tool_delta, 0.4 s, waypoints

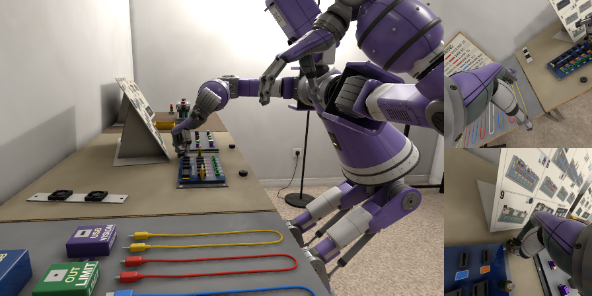R -143 299 1023, 0 100 0, -88 0 47, 1, tips 15 34 124, 16 57 125, 7 44 64, -10 42 57. L 146 58 619, 0 100 0, 99 0 12, 96, tips 15 12 123, 21 -106 124, 4 -106 125, -13 -107 122. Base. Camera 317, 0 26 96, 100 -1 0

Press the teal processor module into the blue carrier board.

R492493479500500510499t501509498i501492498m500500499r500501499
